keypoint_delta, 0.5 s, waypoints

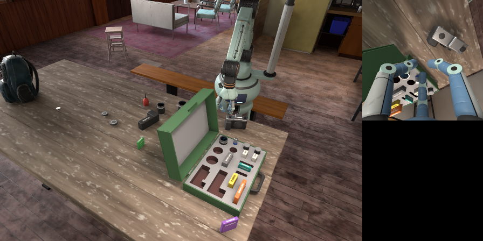R 268 749 1092, 6 100 -1, 99 -6 -14, 25, tips 0 -20 146, 17 10 147, -18 10 147. Base. Camera 921, 1 60 80, 100 -1 0

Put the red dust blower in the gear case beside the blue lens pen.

R362491627492499512497501494t500500500i499500499m500500500 B500500500
